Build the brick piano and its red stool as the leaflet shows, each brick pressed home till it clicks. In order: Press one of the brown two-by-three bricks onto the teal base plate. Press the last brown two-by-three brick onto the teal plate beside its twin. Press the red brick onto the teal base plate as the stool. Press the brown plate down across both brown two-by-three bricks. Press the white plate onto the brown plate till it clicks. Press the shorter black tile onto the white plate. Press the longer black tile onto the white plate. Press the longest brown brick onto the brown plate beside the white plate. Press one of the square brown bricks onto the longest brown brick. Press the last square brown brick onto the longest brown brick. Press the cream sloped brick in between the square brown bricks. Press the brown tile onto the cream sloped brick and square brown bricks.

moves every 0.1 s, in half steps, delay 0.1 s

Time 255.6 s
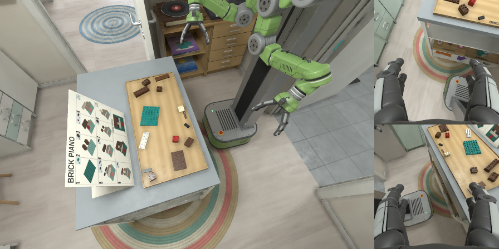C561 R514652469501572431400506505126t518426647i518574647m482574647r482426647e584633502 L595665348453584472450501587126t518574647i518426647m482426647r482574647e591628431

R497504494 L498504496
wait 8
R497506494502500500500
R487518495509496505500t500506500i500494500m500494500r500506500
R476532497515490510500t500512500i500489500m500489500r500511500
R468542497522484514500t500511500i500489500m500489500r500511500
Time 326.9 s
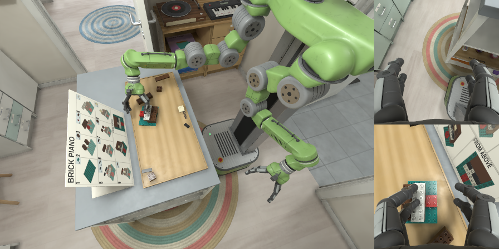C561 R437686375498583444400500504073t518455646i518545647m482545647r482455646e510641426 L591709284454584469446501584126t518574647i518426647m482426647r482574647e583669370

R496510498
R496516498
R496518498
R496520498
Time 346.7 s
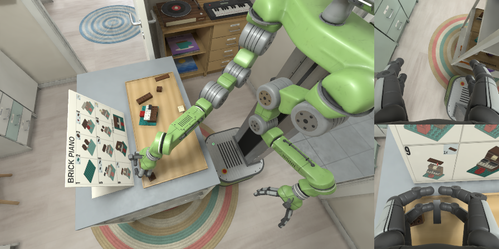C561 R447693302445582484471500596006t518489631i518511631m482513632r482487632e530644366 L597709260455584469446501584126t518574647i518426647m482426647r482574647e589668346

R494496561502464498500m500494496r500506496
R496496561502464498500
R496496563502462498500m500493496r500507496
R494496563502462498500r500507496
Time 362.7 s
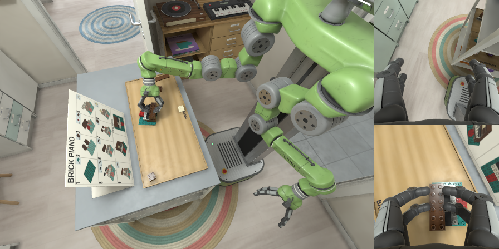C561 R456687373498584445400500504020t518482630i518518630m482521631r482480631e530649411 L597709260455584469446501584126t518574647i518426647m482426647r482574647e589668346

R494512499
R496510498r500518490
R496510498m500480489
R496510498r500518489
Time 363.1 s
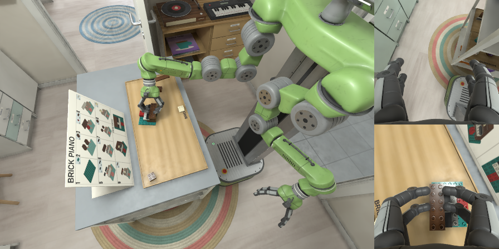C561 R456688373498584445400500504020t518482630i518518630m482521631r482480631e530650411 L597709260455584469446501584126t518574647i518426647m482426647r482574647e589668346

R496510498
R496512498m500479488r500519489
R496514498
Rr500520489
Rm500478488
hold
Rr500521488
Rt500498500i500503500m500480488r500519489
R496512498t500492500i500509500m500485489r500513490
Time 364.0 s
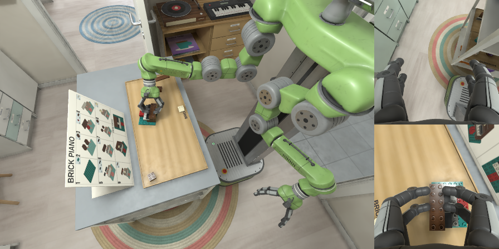C561 R456689373497584445400500504021t518482630i518518630m482521631r482479631e530650411 L597709260455584469446501584126t518574647i518426647m482426647r482574647e589668346

R496508498t500487500i500514500m500492491r500506491
Rt500485505i500516506m500497500r500501500
R496502500t500489506m500500503r500499503
R496500500m500503505r500498505
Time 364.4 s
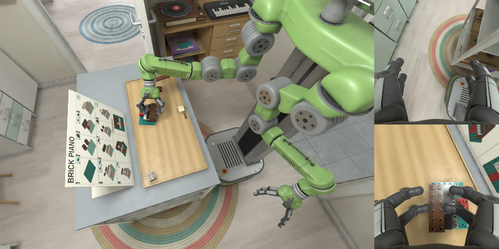C561 R456689373498584445400500504053t518465635i518534635m482520630r482478630e530650411 L597709260455584469446501584126t518574647i518426647m482426647r482574647e589668346

R496502498m500507506r500493506
R496500498m500511505r500488505
R496496500t500503498i500495494m500507497r500494497
R496492500t500501499i500500501m500510501r500492501
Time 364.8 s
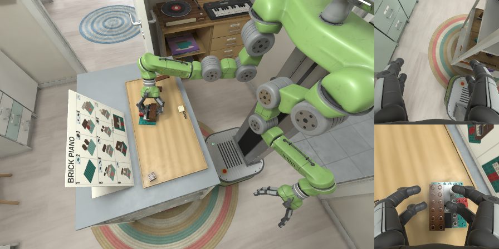C561 R456688373498584445400500504055t518464636i518535635m482529635r482469635e530649411 L597709260455584469446501584126t518574647i518426647m482426647r482574647e589668346

R496486500t500500501i500501501
R500482500t500495506i500508510m500511510r500490510
R508482499t500491511i500509511m500511511r500490511
R526488501i500508509r500492509
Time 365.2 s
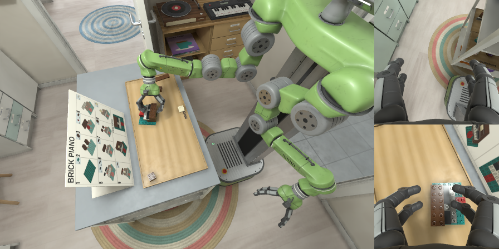C561 R457684373498584445400500504062t518462639i518540640m482539640r482460640e530648411 L597709260455584469446501584126t518574647i518426647m482426647r482574647e589668346

R543492504
R543498506
R533504505498498498500
R516508500
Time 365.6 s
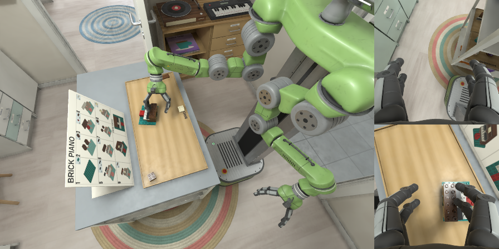C561 R467682375498583445400500504074t518456647i518546647m482545646r482455647e540648412 L597709260455584469446501584126t518574647i518426647m482426647r482574647e589668346

Rt500499500e515548505
Re510544503
Re510546503
hold
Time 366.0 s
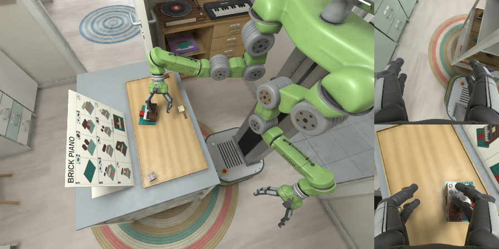C561 R468682375498583444400500503074t518455647i518545647m482545646r482455647e540648412 L597709260455584469446501584126t518574647i518426647m482426647r482574647e589668346

hold
R498510502
R500516502
R498520500500500502500
R496520500
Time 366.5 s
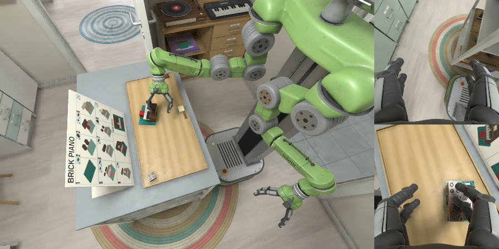C561 R468684375498583444400500503074t518455647i518545647m482545646r482455647e541650412 L597709260455584469446501584126t518574647i518426647m482426647r482574647e589668346

R496518498500500500500
R496524498
R496528498m500501501
R498532500
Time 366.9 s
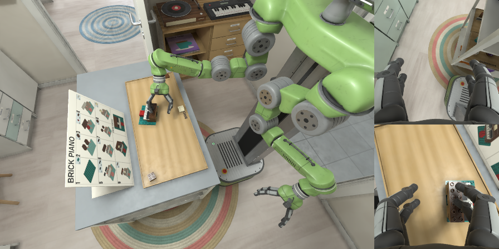C561 R468685375496583444400497503074t518455647i518545647m482544645r482455647e542651412 L598709260454584469446501584126t518574647i518426647m482426647r482574647e589668346

R498538500m500502502
R498542500
R498544500
R498546500m500503503
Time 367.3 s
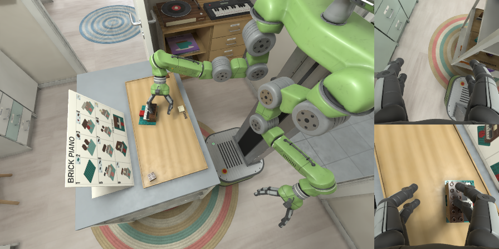C561 R468686375494583444400495503074t518455647i518545647m482543645r482455647e543652412 L598709260454583469446501584126t518574647i518426647m482426647r482574647e589668346

R498546500
R498546500m500505504
hold
Rm500506504
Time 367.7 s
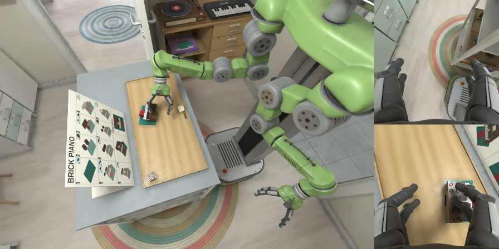C561 R468686375492583445400493503074t518455647i518545647m482542645r482455647e543653412 L598709260454583469446501584126t518574647i518426647m482426647r482574647e589668346

R500544500m500507504
R500532500m500508504
R498518500m500509504
R496502498
R496488498m500509502
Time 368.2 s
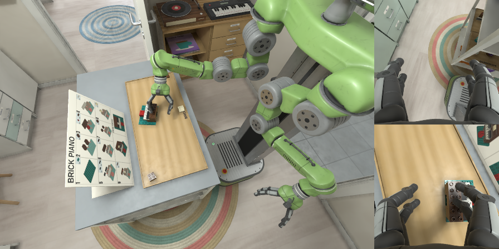C561 R468685375494583445400495504074t518455647i518545647m482543648r482455647e542651412 L597709260454584469446501584126t518574647i518426647m482426647r482574647e589668346

R496476498
R497468494498502496500t500502498i500497498m500507498r500503498
R496484464498510498500t500507492i500492491m500498498r500508491
R491502433498520498500t500511487i500488485m500496498r500512484
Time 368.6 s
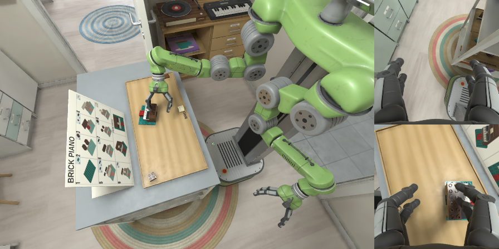C561 R468680374496583444400499505071t518456646i518543646m482553648r482457646e541649412 L597709260455584469445501584126t518574647i518426647m482426647r482574647e588668346

R487512409498528498500t500512487i500489487m500492499r500511487
R485514397496534500500i500497493m500490494r500503493
R485516393496538502500i500497497m500489490r500502497
R485514393496538502500m500488485r500501499
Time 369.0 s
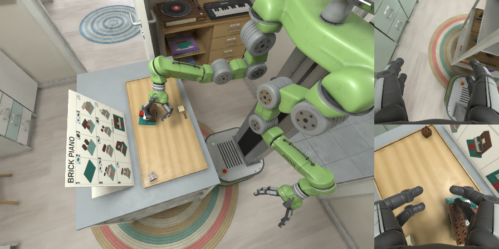C561 R466682354485582445404500527046t518470632i518532632m482542644r482468631e544653405 L597709260455584469446501584126t518574647i518426647m482426647r482574647e589668346

R485512393494538503500t500496502m500490488
R485514393494538505500t500497501m500496493
R485516393496538504500t500499499m500498498
R485514393496538504500t500502498
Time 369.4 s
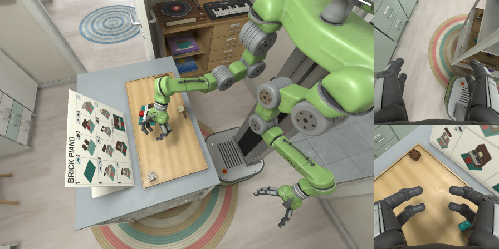C561 R463684331469580450415500553047t518467632i518530631m482531631r482470631e544654396 L597709260455584469446501584126t518574647i518426647m482426647r482574647e589668346

R485514393496536504500t500500501i500497499m500497499r500503499
R487514393494536505500t500504501i500491497m500491497r500509497
R487516395494538505500t500501500i500499500m500498500r500502500
R487516399496536504500t500502498i500503501m500502501r500497501
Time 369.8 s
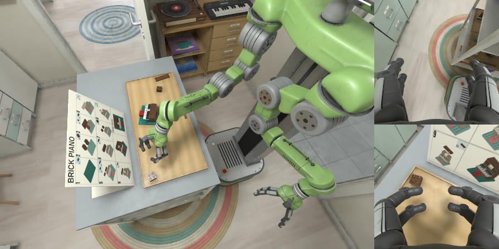C561 R460686308454579459433500574039t518470632i518525629m482526629r482474629e540652382 L597709260455584469446501584126t518574647i518426647m482426647r482574647e589668346

R489518413498530504500
R491520429498524504500
R493524454498516504500
R494524477498508502500
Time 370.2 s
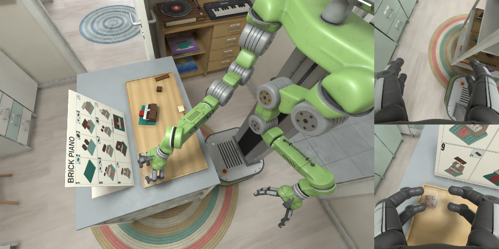C561 R458689291445577469450499587043t518471630i518529630m482529630r482470630e537648369 L597709260455584469446501584126t518574647i518426647m482426647r482574647e589668346

R495518490
hold
hold
hold
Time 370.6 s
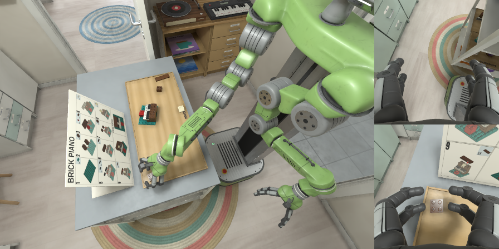C561 R458692289444577469452500588043t518471630i518529631m482529630r482470630e537648368 L597709260455584469446501584126t518574647i518426647m482426647r482574647e589668346

R496514496
R496524496
R496526496
R496524498t500504500i500497500m500497500r500503500
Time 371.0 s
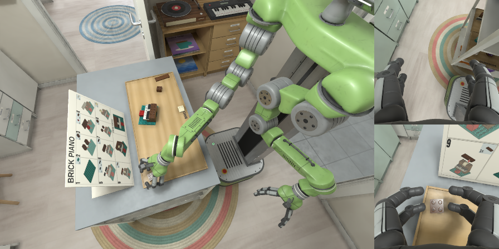C561 R458694289444577469452500588043t518471630i518529631m482529630r482470630e537649368 L597709260455584469446501584126t518574647i518426647m482426647r482574647e589668346

R496520498t500509500i500492500m500492500r500508500
R496514498t500506500i500494500m500494500r500506500
R496508498t500503499i500494498m500494498r500506498
Rt500497500i500498500m500498500r500502500
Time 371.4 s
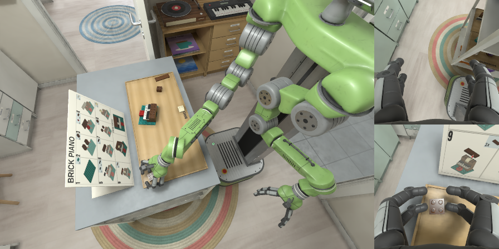C561 R458697289444577469452500588030t518478630i518523630m482523630r482476630e537650368 L597709260455584469446501584126t518574647i518426647m482426647r482574647e589668346

Rt500500501i500496501m500496501r500504501
Rt500502501i500496501m500496501r500504501
Rt500505500
Rt500503499i500499499m500499499r500501499
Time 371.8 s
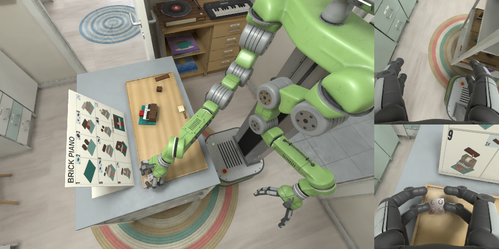C561 R458697289443577469452500588025t518478631i518519631m482520631r482479631e537650368 L597709260455584469446501584126t518574647i518426647m482426647r482574647e589668346

Rt500505497i500491495m500489495r500511495
Rt500509494i500483490m500481489r500519489
R496498498t500511494i500481489m500477487r500523487
R496490498t500506497i500490495m500479488r500521488
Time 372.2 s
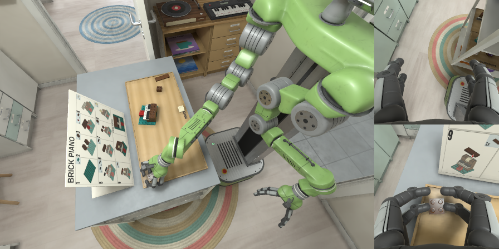C561 R458697289444577469452500588005t518486626i518507624m482520631r482479631e537650368 L597709260455584469446501584126t518574647i518426647m482426647r482574647e589668346

R496482498t500494505i500514508m500498500r500503500
R496478498m500497500
R496482498r500504499
R496486498m500496499r500504499
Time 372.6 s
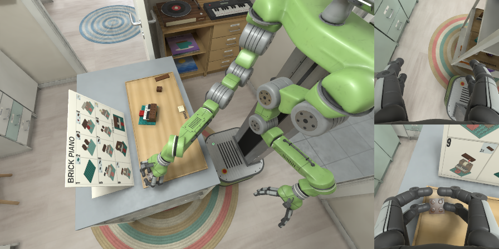C561 R458693289443577469452500588012t518484629i518512628m482520631r482479631e537648368 L597709260455584469446501584126t518574647i518426647m482426647r482574647e589668346

Rr500505499
Rm500495498
Rr500506498
R496504498m500494497
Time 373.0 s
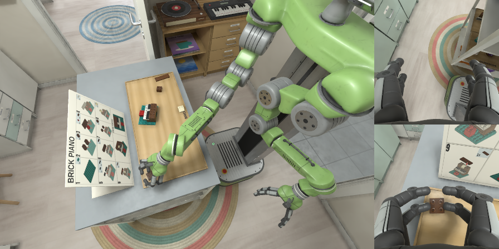C561 R458690289444577469452500588020t518482630i518518630m482520632r482480632e537647368 L597709260455584469446501584126t518574647i518426647m482426647r482574647e589668346

Rr500506497
Rr500507497
R496504504500502500500m500493496
R494500523500504498500r500507496
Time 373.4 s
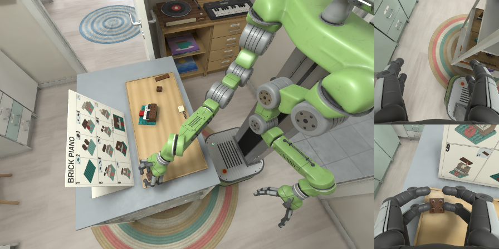C561 R458690289443577469452500588020t518482630i518518630m482520632r482480632e537648368 L597709260455584469446501584126t518574647i518426647m482426647r482574647e589668346

R493496545500508498500m500492496r500508496
R489494569502514498500
R489492588502518496500m500491496r500509495
R488490598503520494500
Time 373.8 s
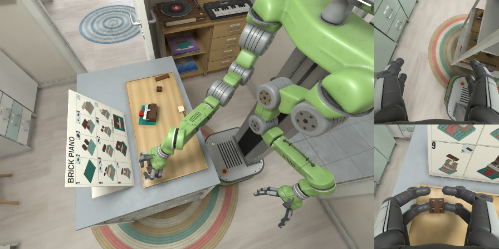C561 R457689299442577473458500591020t518482630i518518630m482520631r482480632e539649374 L597709260455584469446501584126t518574647i518426647m482426647r482574647e589668346

R486490600503520494500
R486490600501522494500m500490496r500510495
R486490600503522494500m500490495
R486488600503522494500m500489495r500511494
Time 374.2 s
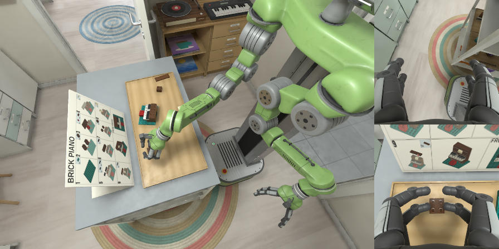C561 R455686324442580484474501596020t518482630i518518630m482521631r482480631e543651386 L597709260455584469446501584126t518574647i518426647m482426647r482574647e589668346

R486488600504522496500
R488490600502522496500m500488495
R488490600501520494500m500488494r500512493
R488492598501520494500m500487494
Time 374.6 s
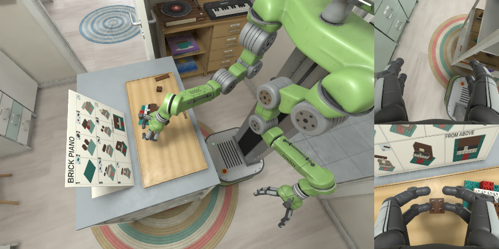C561 R453682347443582493489501599020t518482630i518518630m482521632r482480631e546651395 L597709260455584469446501584126t518574647i518426647m482426647r482574647e589668346

R487494592501520494500
R488498578502518496500r500513493
R490500561502514496500m500486493
R494510539
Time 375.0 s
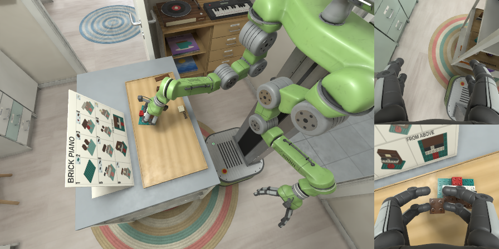C561 R452681366446584501502501600020t518482630i518518630m482521632r482480631e547651400 L597709260455584469446501584126t518574647i518426647m482426647r482574647e589668346

R494516521502504500500m500485492r500514493
R495512509
Rm500484492r500515493
hold
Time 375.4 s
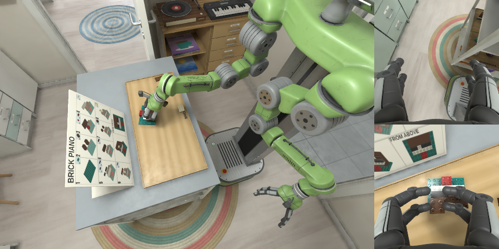C561 R452682370446584503505500600020t518482630i518518630m482521631r482480631e548651401 L597709260455584469446501584126t518574647i518426647m482426647r482574647e589668346

hold
R494506497500500498500m500483491r500516492
R492508497500500496500
R492508499500502496500m500482491r500517492
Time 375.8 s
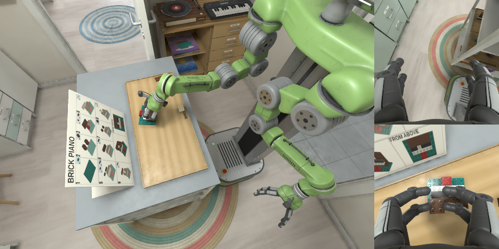C561 R451682370447585503505500600020t518482630i518518630m482521631r482480631e547651401 L597709260455584469446501584126t518574647i518426647m482426647r482574647e589668346

R492506499m500482490
R494506499
R496508498m500482490r500518491
R496508498
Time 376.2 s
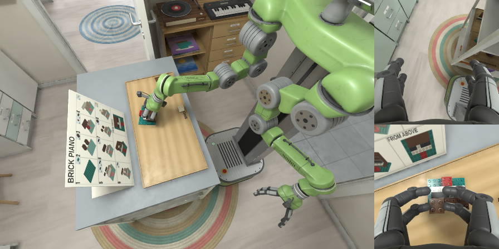C561 R451683370448585503506500600020t518482630i518518630m482520631r482479632e546651401 L597709260455584469446501584126t518574647i518426647m482426647r482574647e589668346

R496508498m500481489r500519490
R496508498
R496510498
R496510498m500480488r500520489
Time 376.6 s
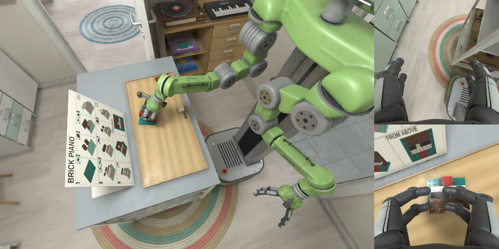C561 R451684370448585503506500600020t518482630i518518630m482520631r482479631e546651401 L597709260455584469446501584126t518574647i518426647m482426647r482574647e589668346

R496512498
R496518498
R496522498m500479488r500521488
R498526498
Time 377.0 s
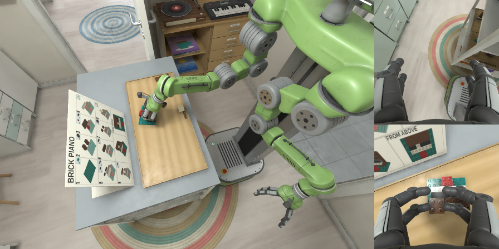C561 R451684370448585503506501600020t518482630i518518630m482520631r482479631e546651401 L597709260454584469446501584126t518574647i518426647m482426647r482574647e589668346

R498530500r500522488
R496528500m500478488
R494522499
Rm500477488r500523488
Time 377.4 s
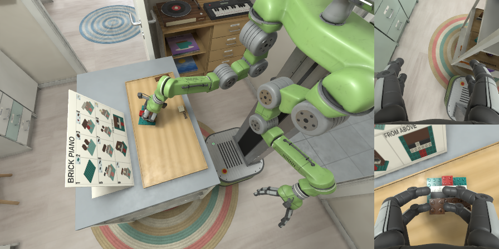C561 R451685370448585503506501600020t518482630i518518630m482521631r482479631e546652401 L597709260455584469446501584126t518574647i518426647m482426647r482574647e589668346

hold
Rm500476487
hold
Rt500496500i500504500m500479488r500520488
R496514498t500490501i500509500m500485490r500514490
R496510498t500486502i500514502m500491494r500508494
R496506498t500487505i500515506m500496501r500504501
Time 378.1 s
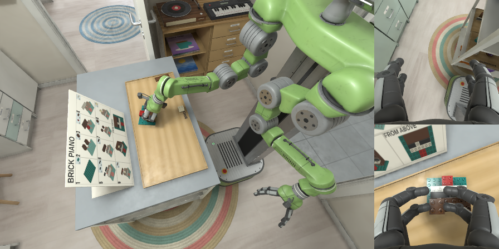C561 R451686370448586503506500600032t518476631i518524630m482521630r482479630e546652401 L597709260455584469446501584126t518574647i518426647m482426647r482574647e589668346

Rm500499504r500501504
R498502498m500502505r500498505
Rm500505505r500494505
R494502499m500508504r500492505
